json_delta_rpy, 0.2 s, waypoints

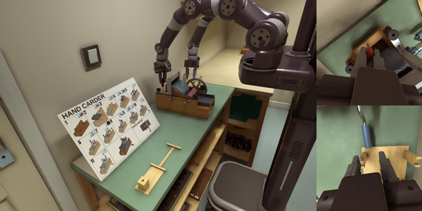R 514 -176 116, -4 26 -97, 99 10 -1, 42. L 590 74 172, 17 -19 -97, -71 -71 1, 16. Base. Camera -5 954 581, 52 -71 -48, -83 -56 -7

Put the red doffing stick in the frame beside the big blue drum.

{"right": {"rotation": {"roll": -0.1, "pitch": 0.0, "yaw": 0.0}}, "left": {"position": {"x": -0.2, "y": -0.6, "z": -4.0}, "grip": 0.00}}
